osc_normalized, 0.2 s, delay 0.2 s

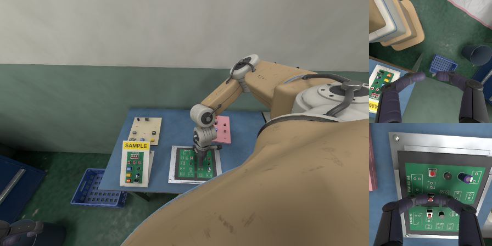R 225 -276 15, -1 0 -100, -75 66 1, 7, tips 0 -11 129, 0 12 130. L 320 288 200, 0 0 -100, 31 95 0, 19, tips 0 18 130, 0 -17 130. Base. Head -40 53. Camera 74 -48 660, 46 -39 -80, -64 -77 0

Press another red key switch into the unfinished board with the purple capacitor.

[0.000, 0.000, 0.000, 0.000, 0.000, 0.000, 0.69, 0.000, -0.024, 0.006, 0.000, 0.016, 0.001, 0.000, 0.000, 0.000, 0.000, 0.000, 0.000, 0.69, 0.000, 0.000, 0.000, 0.000, 0.000, 0.000, 0.000, 0.000, 0.000, 0.000, 0.000]
